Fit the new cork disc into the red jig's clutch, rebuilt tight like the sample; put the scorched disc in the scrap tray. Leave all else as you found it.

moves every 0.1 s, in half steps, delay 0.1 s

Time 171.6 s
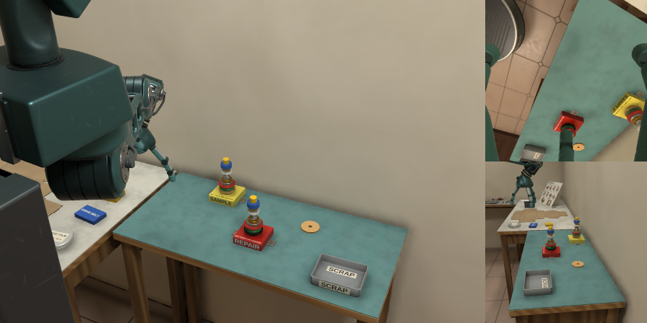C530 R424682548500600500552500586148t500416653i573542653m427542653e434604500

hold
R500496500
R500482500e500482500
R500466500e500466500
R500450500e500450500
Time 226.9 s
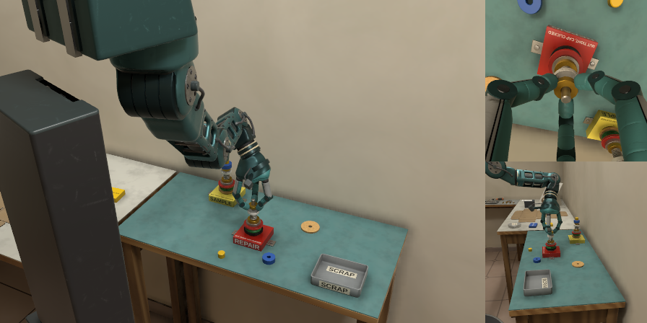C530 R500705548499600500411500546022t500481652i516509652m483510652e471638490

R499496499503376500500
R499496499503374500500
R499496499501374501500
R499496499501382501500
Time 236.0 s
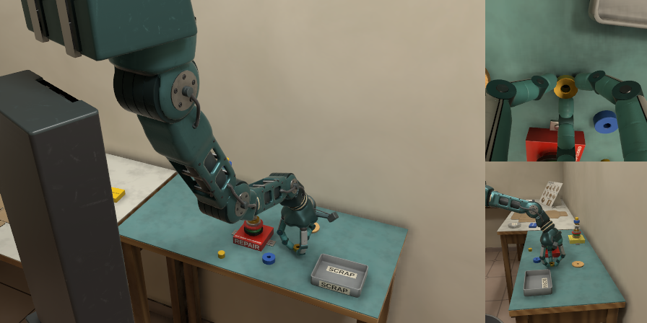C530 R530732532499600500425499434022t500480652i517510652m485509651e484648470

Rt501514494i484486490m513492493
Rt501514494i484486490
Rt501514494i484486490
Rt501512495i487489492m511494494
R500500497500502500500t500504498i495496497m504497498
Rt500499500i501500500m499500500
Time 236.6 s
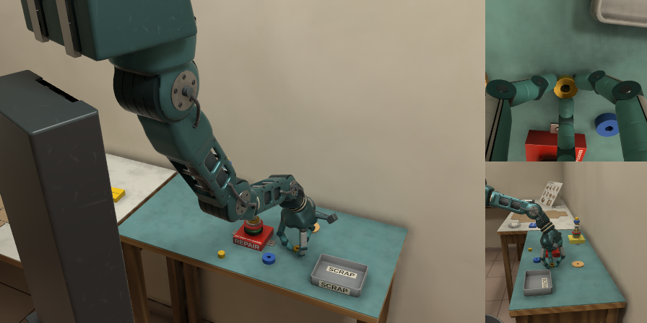C530 R530733532500600500425500434023t500479652i517510652m485509652e484647470

R500500500t500499500
R501498501t500498500i501501500m499501500
R500490500500504500500t500498500i501501500m498501500
R500478500500506500500t500495500i505503500m495503500
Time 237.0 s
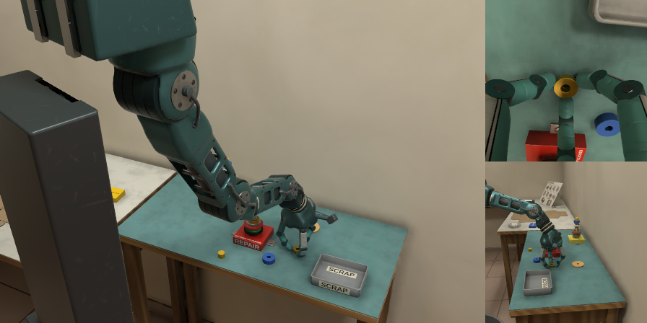C530 R530732532500600500424500435027t500477653i519511653m483510652e484648470

R500460500500506500500t500490500i509505500m490506500
R497444500500506500500t500486500i513507500m486508501
R490428505500506500500t500485500i513508500m485509501
R478418512499506501500t500491500m489506500
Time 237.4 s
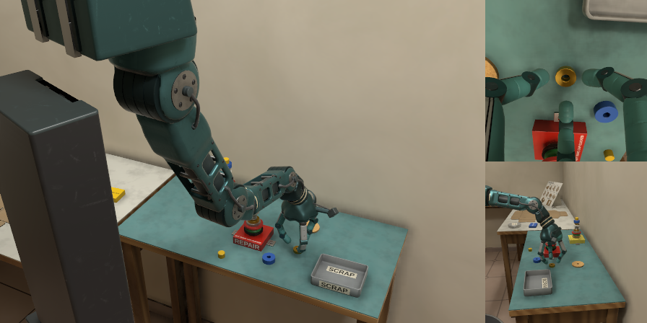C530 R530723532500600500421500439051t500465653i529517653m472516652e481650467

R463414520499506501500
R451414526500506500500t500499500
R442418531500506500500
R438422532499506501500
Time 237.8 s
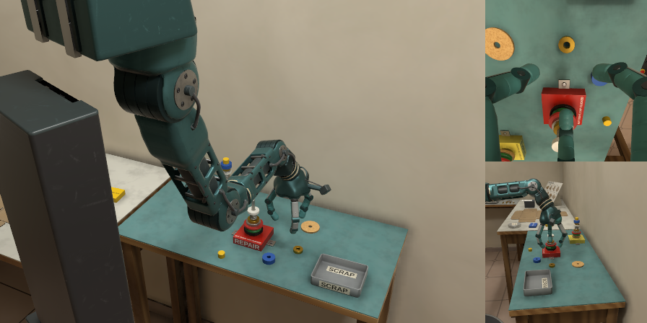C530 R523708536500600501419500442067t500458653i536521653m464521652e478650467

R436426534499508501500
R436432534499508501500
R439452533499506501500
R443476529499506501500
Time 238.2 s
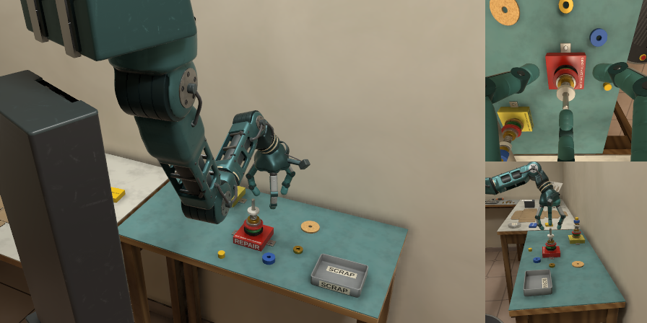C530 R509691543500600501416500447068t500458653i536521653m463521652e473648473

R454510523500506500500
R467540515500506500500
R482562508500506500500
R494570503500506500500
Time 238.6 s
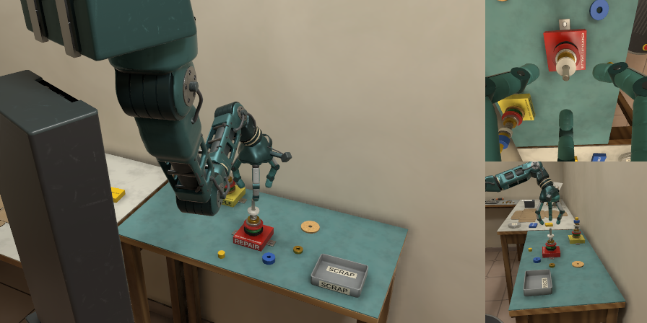C530 R500694548500600500413500450068t500458653i536521653m463521652e470648475

R500578500500506500500
R500582500500506500500
R500580500500508500500
R500574500
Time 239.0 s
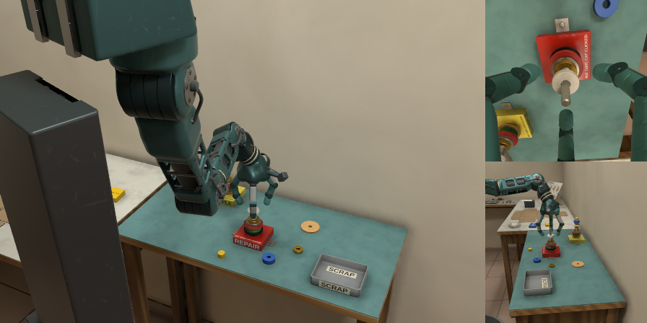C530 R500708548500600500411499454068t500458653i536521653m463521652e470648475

R500556500500504500500
R500536500
R500518500503502500500
hold
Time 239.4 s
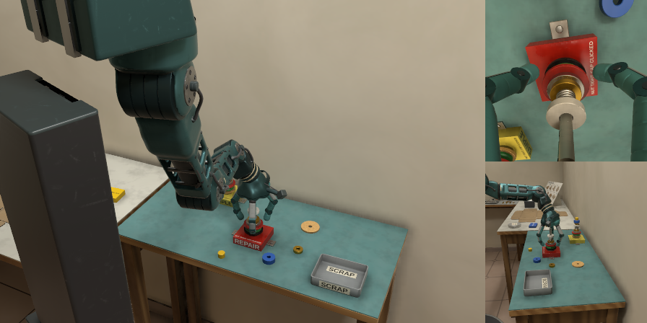C530 R500721548499600499410499457068t500458653i536521653m463521652e470646478

hold
hold
hold
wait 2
R500498500
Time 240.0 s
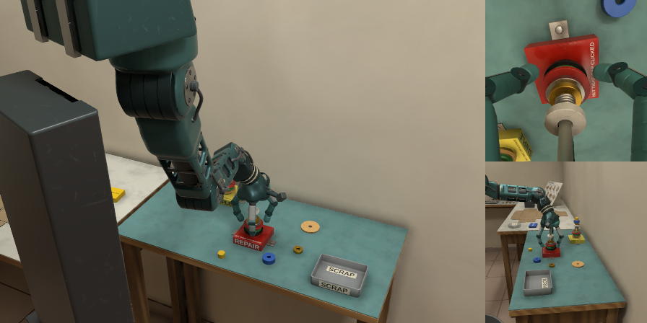C530 R500721548500600500410500457068t500458653i536521653m463521652e470647478

Re500512500
Re500522497
Re498528496
Re498530496
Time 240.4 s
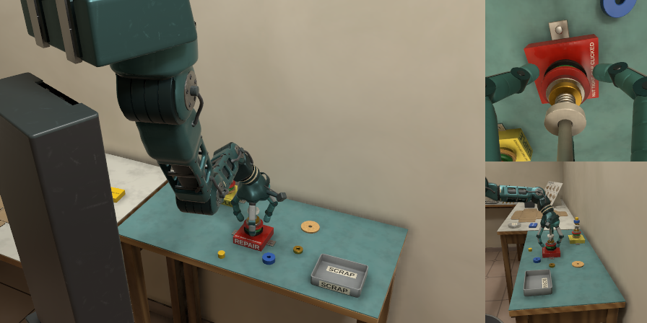C530 R500721548500600500410500457068t500458653i536521653m463521652e470650477

R500498500e498536496
Re500540497
Re500542497
Re500542500
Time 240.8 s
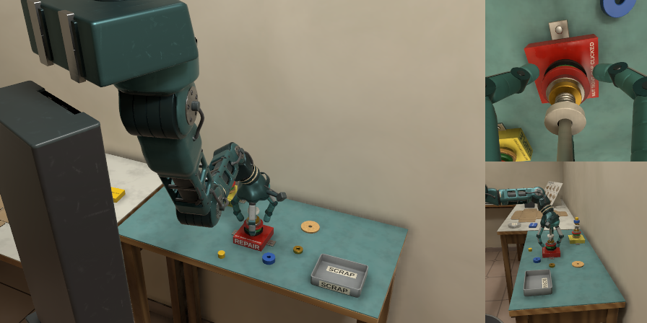C530 R500721548500600500410500457068t500458653i536521653m463521652e470658476

Re500542500
Re500540503
Re502540504
Re502540504
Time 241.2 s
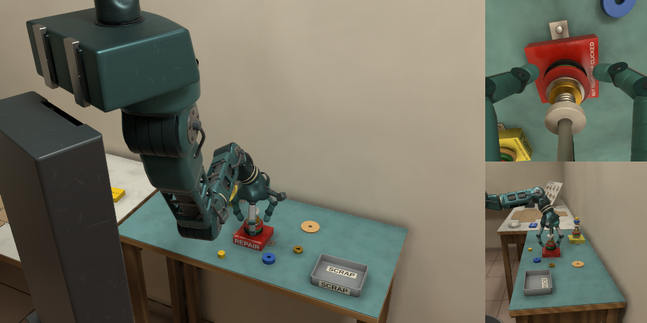C530 R500721548500600500410500457068t500458653i536521653m463521652e470664475

Re502540507
R501500501e502538507
Re503538508
Re502538510
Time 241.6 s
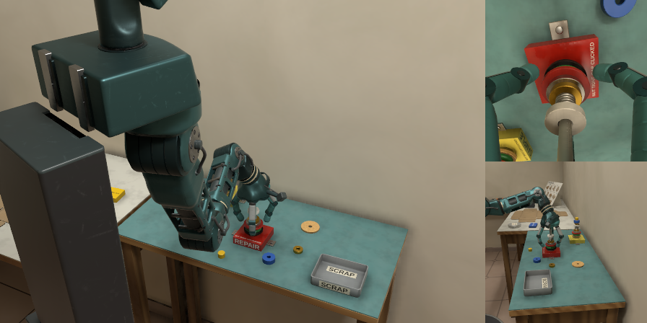C530 R500721548500600500410500457068t500458653i536521653m463521652e470675476

R500500500e502536510
Re500530508
Re502520507
hold
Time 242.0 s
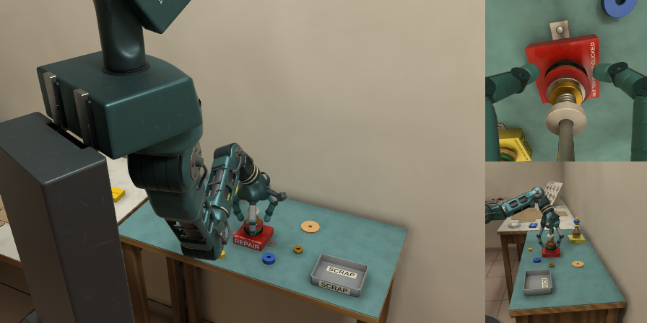C530 R500721548500600501410500457068t500458653i536521653m463521652e470680478

R500502500e500508503
hold
hold
hold
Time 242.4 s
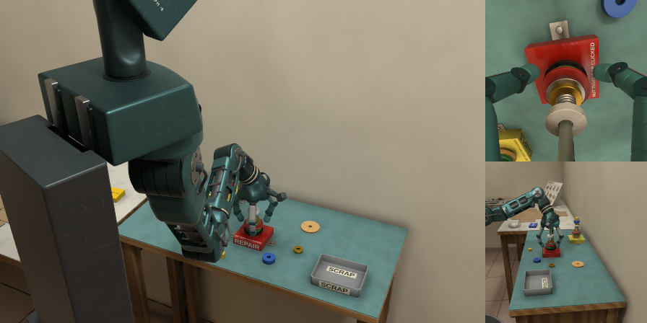C530 R500721548500600500410500457068t500458653i536521653m463521652e471682478

hold
Rt500503500i497498500m502499500
Rt500505500i495497500m504498500
Rt500505500
Rt500505500i495497500m504498500
Rt500505500i495497500m504498500
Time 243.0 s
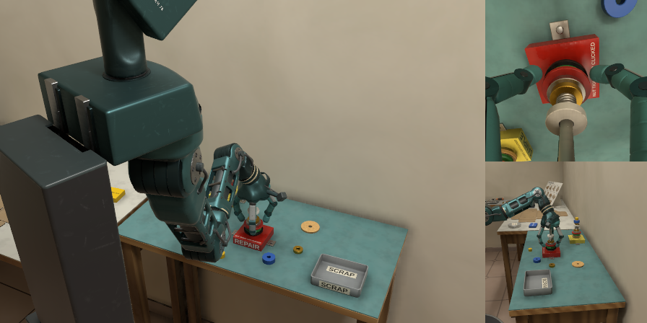C530 R500721548500600500410500457059t500463653i532518653m467519652e471682478

Rt500505500i495497500m504498500
Rt500502500i499500500m504498500
Rt500503499i496498498m502499499
Rt500508497i489494496m509495497
Rt500513496i483490494m515492495
R500498500t500514495i482489493m517490494
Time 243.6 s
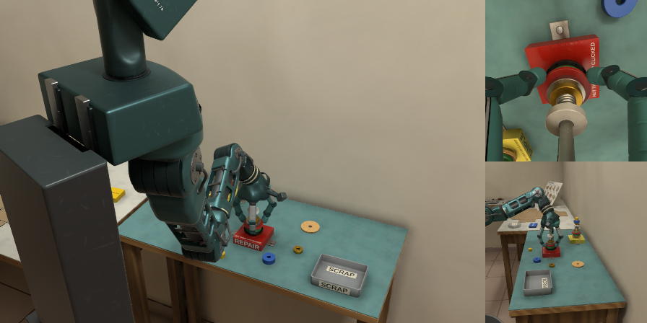C530 R500721548500600500410500457051t500467652i529517652m470517652e471682478

R500492500499496499500
R500482500499492499500
R500468500500492500500
R500458500500492500500
R500452500500492500500
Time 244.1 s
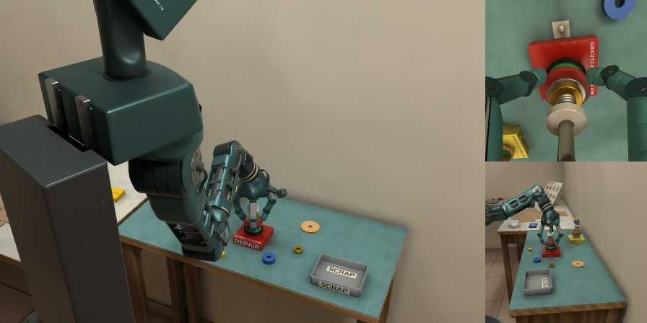C530 R500718548500600500411500453050t500467652i529516652m470517652e471682479

R500454500500490500500
R500456500500490500500
R500456500500492500500
R500454500500492500500
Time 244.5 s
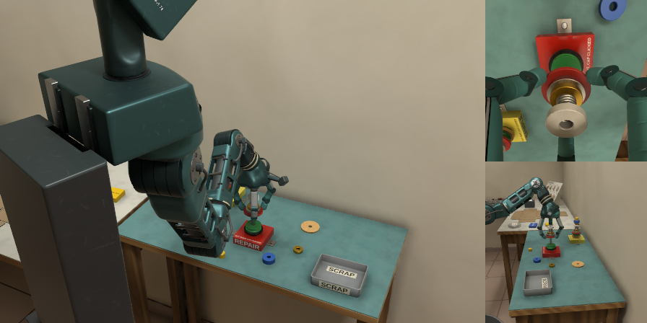C530 R500708548500600500415500447050t500467652i529516652m470517652e472680481

R500454500500492500500
R500456500499490501500
R500456497499490501500
R505462488500492500500
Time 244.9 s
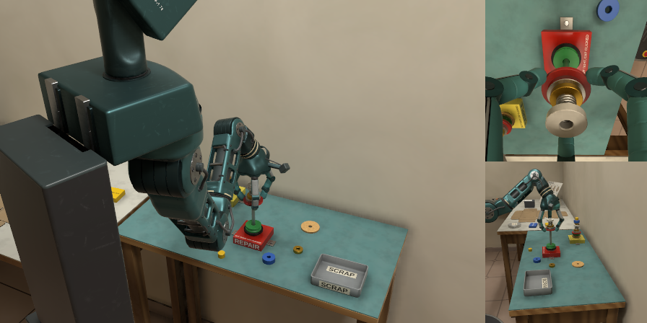C530 R500700548500600500418500443050t500467652i529516652m470517652e473678484

R509472476500492500500
R515492460500492500500
R521512448500492500500
R525534438500492500500
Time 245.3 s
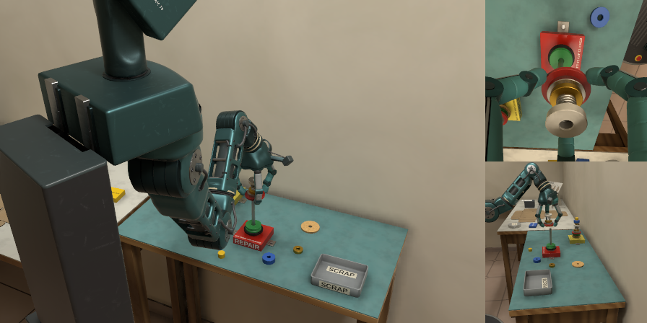C530 R502694544500600500422500438050t500467652i529516652m470517652e474678483

R527546435500492500500
R526556437500490500500
R523560443499490499500
R518562454499492499500
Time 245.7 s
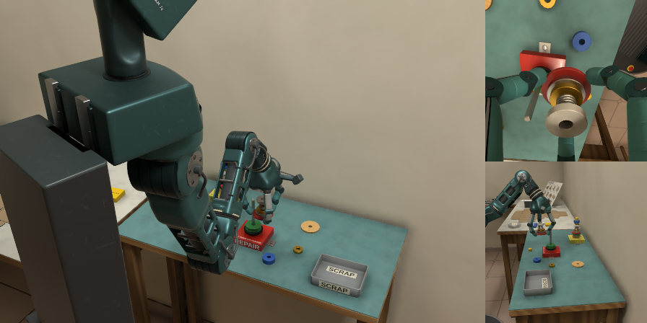C530 R507703531500600500426500433050t500467652i529516652m470517652e474685470

R513560466500492500500
R506546481
R503530494500498500500
R500514500
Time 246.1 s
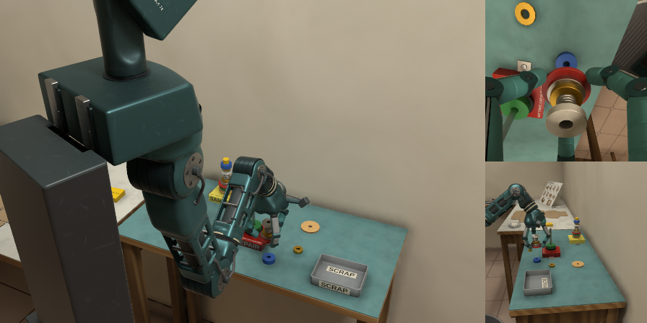C530 R510716523500600500430500429050t500467652i529516652m470517652e472690459

hold
hold
hold
hold
R501506501
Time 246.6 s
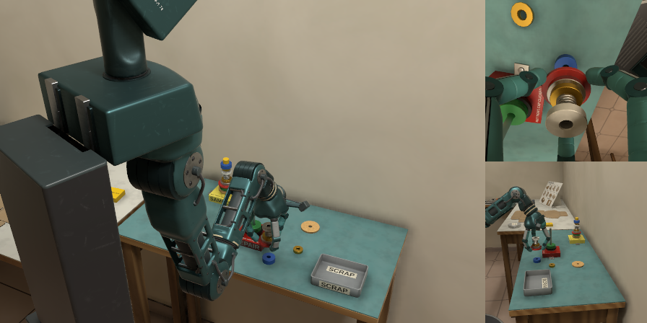C530 R510717523500600500430500429050t500467652i529516652m470517652e472690458

R501516501
R500534500
R500546500
R501550499
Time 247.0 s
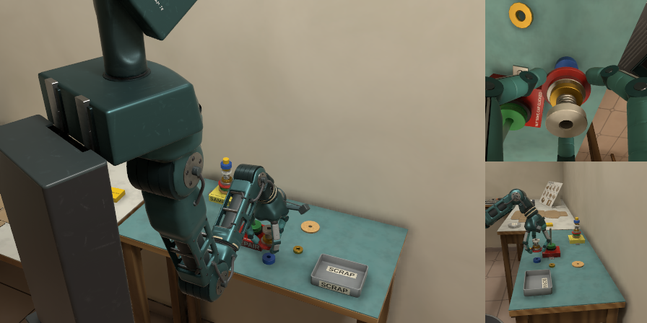C530 R510722524500600499430500429050t500467652i529516652m470517652e471690456

R501544499
R500530500
R500518500
hold
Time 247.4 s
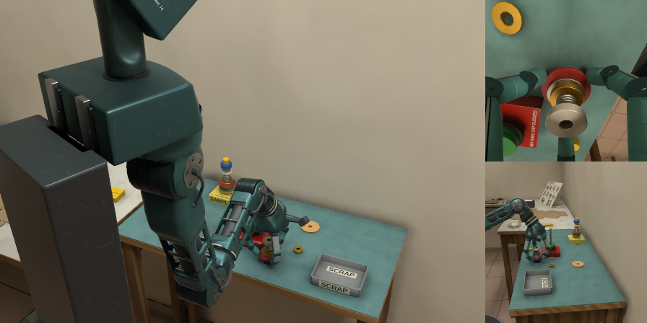C530 R510730524500600499430500429050t500467652i529516652m470517652e470691454

hold
hold
hold
R500500500t500510497i487492496m513493496
Rt500503499i495497499m504498499
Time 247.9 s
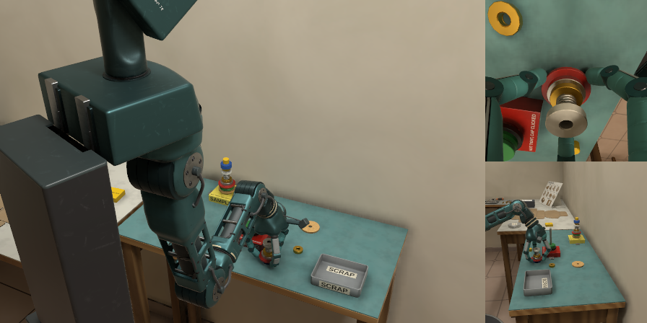C530 R510731523500600500430500429050t500467652i529517652m470517652e470691454

Rt500499500i501500500m499500500
R500498500500502500500t500499500m499501500
R500490500500504500500t500499500i501501500m499501500
R500476500500508500500t500498500i502501500m498501500
R500452500500508500500t500495500i505503500m496502500
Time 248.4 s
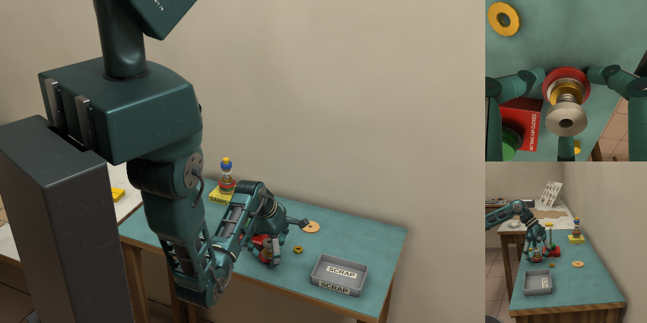C530 R510730523500600500429500430054t500465652i530518653m469518652e470691454

R500432500500510500500
R499424501500510500500m498501500
R499426504499510501500
R494428516499508501500
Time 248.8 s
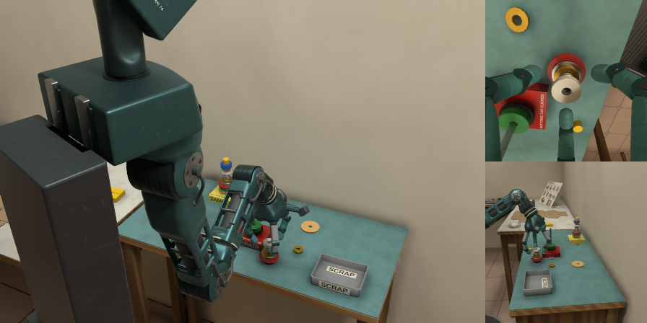C530 R510718523500600500424500435064t500460652i535520653m465520652e471690458

R487430532500508500500
R478436553499510499500
R472440572500510500500
R466448581499510501500
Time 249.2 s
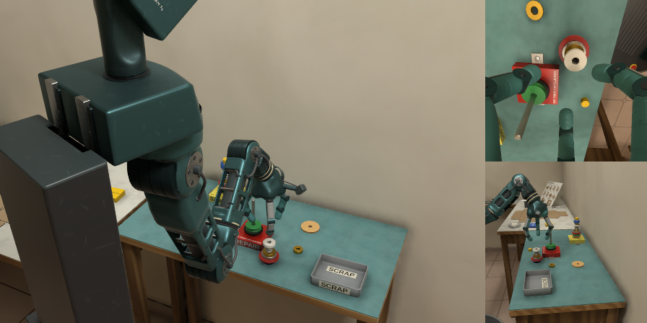C530 R507702531500600500419500441064t500460652i535520653m465520652e474684474

R468460579499508501500
R473480565500508500500
R480502545500510500500
R490530523500510500500
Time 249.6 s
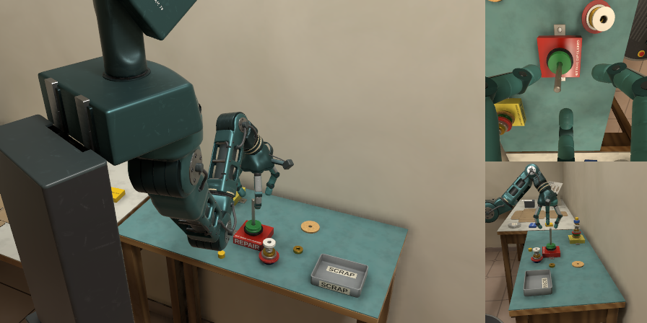C530 R501696545500600499416500445064t500460652i535520653m465520652e473678485

R497554509501510499500
R500574500501508499500
R501582499501508501500
R500582497501510501500
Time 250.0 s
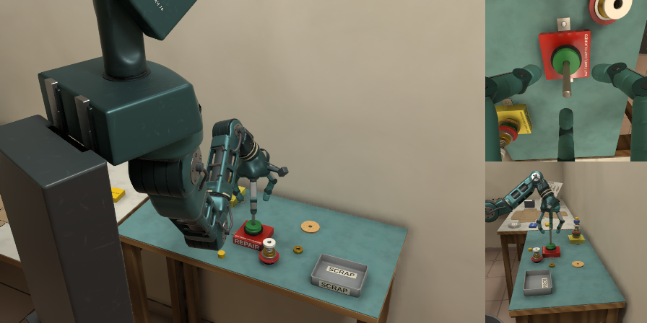C530 R500707548500600499412500452064t500460652i535520653m465520652e471680482

R501578499500510500500
R500558500
R500538500
R500516500
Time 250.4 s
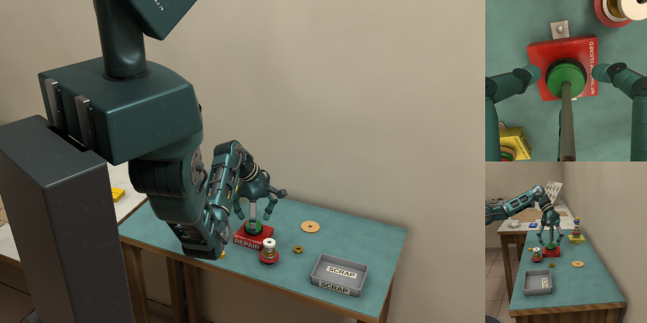C530 R500721548500600499410499456064t500460652i535520653m465520652e471682479

hold
hold
R500498500500502500500
hold
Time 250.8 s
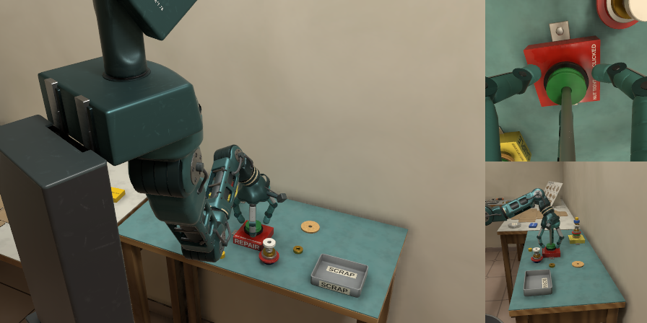C530 R500723548500600499410500457064t500460652i535520653m465520652e470682478

Rt500505500i495497499m504498500
R500500500
Rt500505500i495497500m504498500
Rt500505500i496498500m504498500
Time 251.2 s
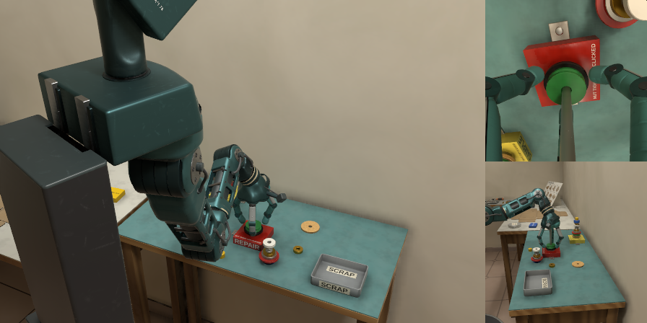C530 R500723548500600499410500457056t500464652i532518652m468518652e470682478

Rt500505500i496498500m504498500
Rt500505500i496498500m504498500
Rt500505500i496498500m504498500
Rt500505500i496498500m504498500
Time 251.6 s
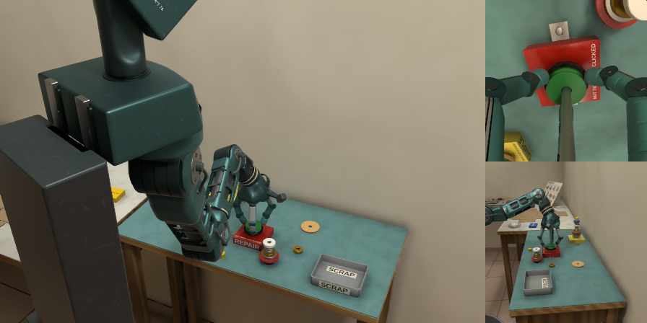C530 R500723548500600499410500457046t500470652i527516652m472516652e470682478

Rt500499500i496498500m504498500
Rt500503499i497498499m503498499
Rt500507497i492496497m507496497
Rt500511496i488493495m512493495
R500496500i488493495
R500486500500498500500
R500468500500496500500
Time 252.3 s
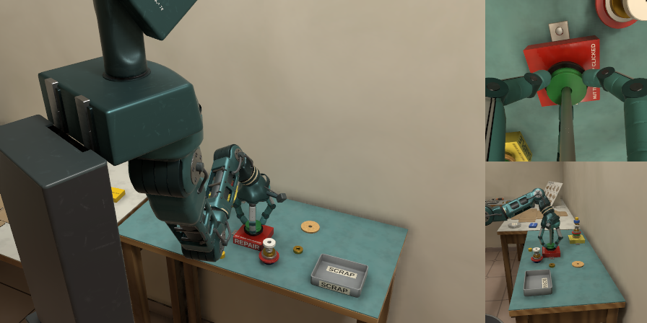C530 R500722548500600499410500457041t500472652i525514652m474515652e470682479

R500446500500496500500
R500428500500496500500
R500418500500496500500
R500414500500496500500
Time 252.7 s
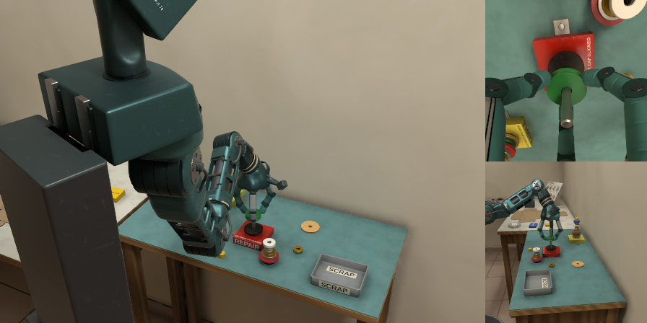C530 R500711548500600499411500454041t500472652i525514652m474515652e471680481

R500416500500496500500
R493430499500496500500
R479450497500496500500
R459482494499496501500
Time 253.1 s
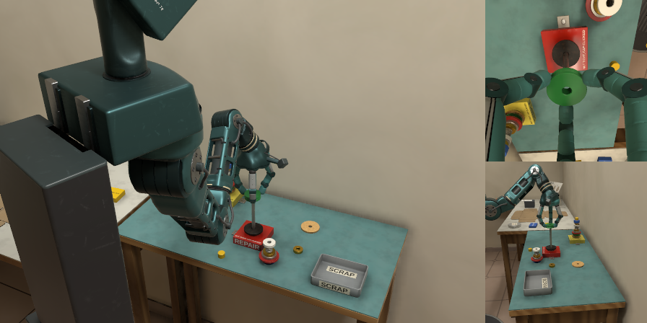C530 R499695548500600500412500452041t500472652i525514652m474515652e472676487

R439514492500496500500
R423544492500496500500
R416562490500496500500
R416574490499496501500
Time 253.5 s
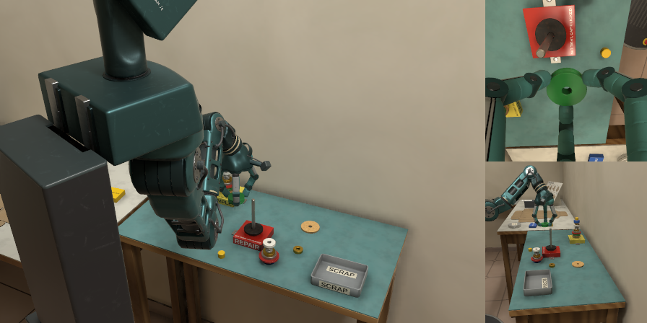C530 R484701546500600500414500449041t500472652i525514652m474515652e465680482

R420582489499496501500
R432586491500496500500
R449592493500496500500
R469588496500496500500
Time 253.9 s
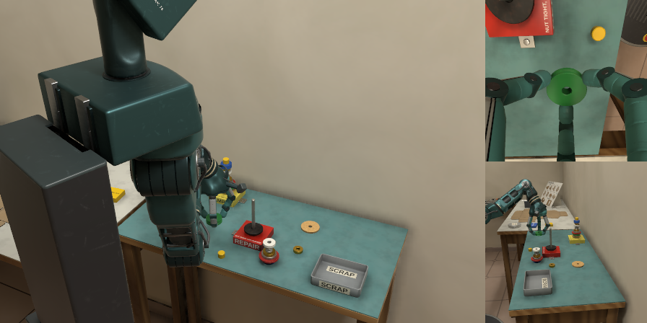C530 R470718544500600499416500447041t500472652i525514652m474515652e459685474

R486578498501496501500
R496560499
R500538500
R500520500
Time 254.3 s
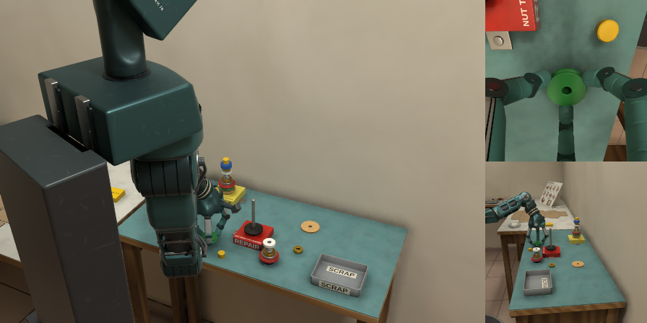C530 R468731544500600499416500445041t500472652i525514652m474515652e458686470

R500506500500498500500
hold
R500500500500500500500
hold
hold
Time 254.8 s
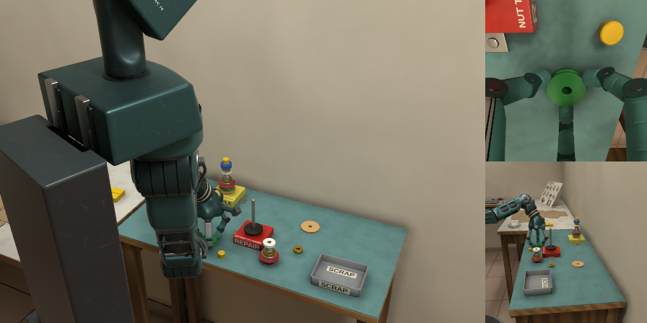C530 R468732544500600500417500445041t500472652i525514652m474515652e459687470

Rt500505499i494496498m506496498
Rt500501500i499500500m501500500
Rt500499500i501500500m499500500
R500498500500502500500t500498500i501501500m499501500
R500488500t500498500i502501500m498501500
R500474500500504500500t500497500i502501500m498501500
R500454500500504500500t500491500i507504500m493504500
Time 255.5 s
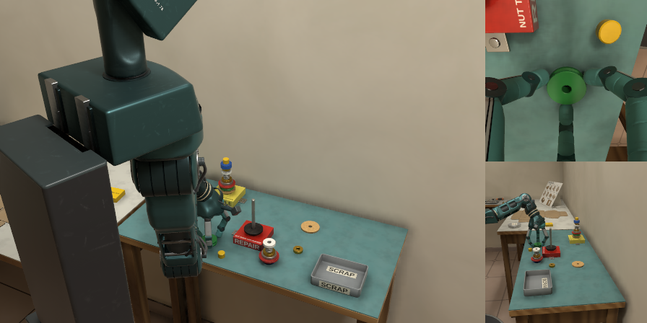C530 R468730544500600500416500446047t500469652i528516652m472516652e458686470

R503434500500504500500t500490500i508505500m493504500
R516414501500504500500
R531402504m497502500
R553402508499504499500
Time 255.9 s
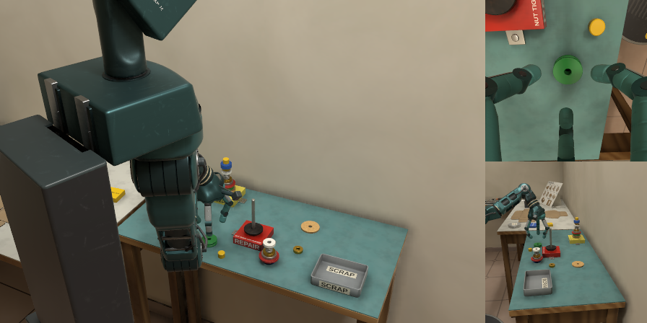C530 R471714544500600500414500448064t500459653i535520652m465520652e459684475

R570408510
R581422510500504500500
R584436510500504500500
R584456510500504500500
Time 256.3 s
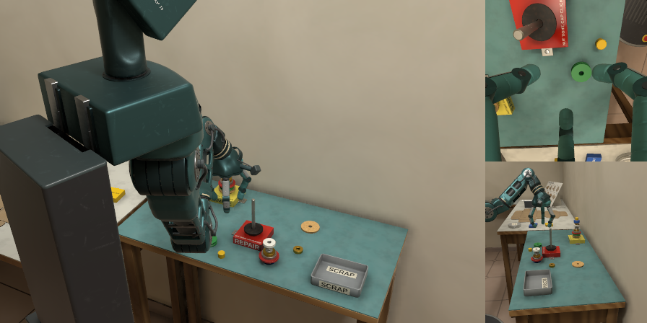C530 R484698546500600500413500450065t500459653i536521652m465520652e464680483

R577476508
R561498508500504500500
R543518504
R523542502500504500500
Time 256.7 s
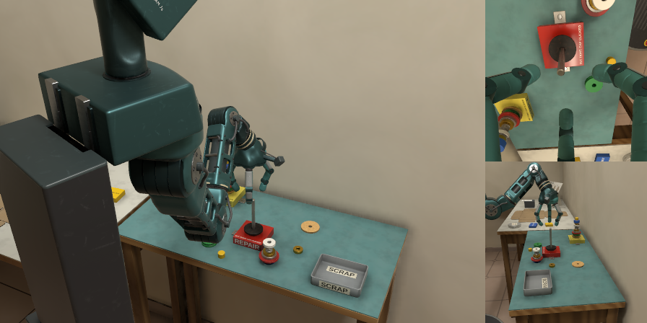C530 R499695548500600500412499453065t500459653i536521652m465520652e472676487

R507562501
R500578500500504500500
R499586499501504499500
R499588499501504499500
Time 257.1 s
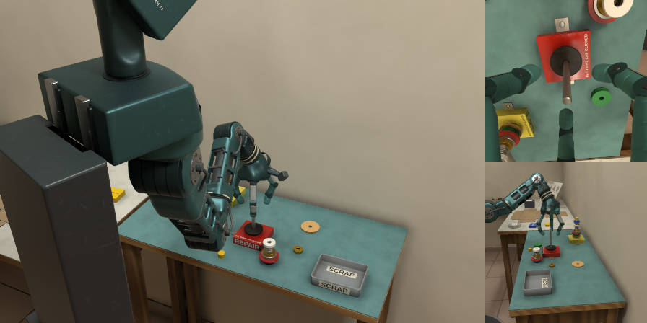C530 R500710548500600499411499455065t500459653i536521652m465520652e471680482

R500582500501504499500
R500562500
R500540500
R500518500
